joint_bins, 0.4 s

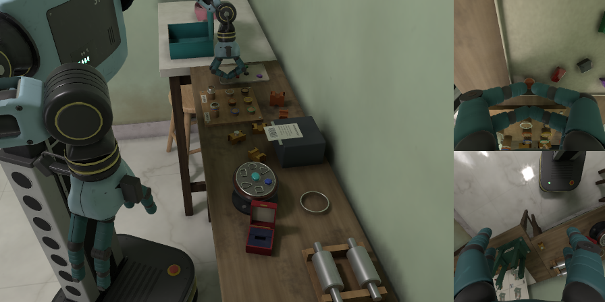R joints 6 104 1 128 -75 86 127, 353 -341 264, 0 0 -100, 0 100 0, 112, tips 19 -66 131, 19 66 131, -19 66 131, -19 -66 131. L joints 87 116 -126 102 -80 51 2, 219 522 13, 10 -22 -97, 90 43 0, 4, tips 19 10 110, 19 -11 110, -19 -6 107, -19 6 107. Torso joints 758. Base. Camera 620 -629 717, -26 72 -64, 95 32 -1

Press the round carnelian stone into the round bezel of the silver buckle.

127 128 129 128 129 128 128 255 128 128 128 128 128 128 128 128 128 128 128 128 123 138 175 167 117 183 99 0 128 128 128 128 128 128 128 128 128 128 128 128 127 128 128 128
